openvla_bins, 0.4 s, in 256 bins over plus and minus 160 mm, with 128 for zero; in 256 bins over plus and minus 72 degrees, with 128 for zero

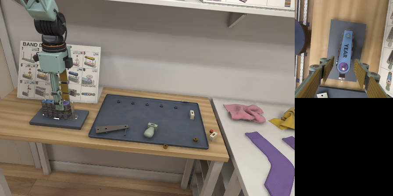R -380 13 970, -7 85 52, 7 -51 86, 60. Base. Camera 644, 8 -85 -52

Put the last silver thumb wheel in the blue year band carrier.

144 127 126 128 127 127 88 128 128 128
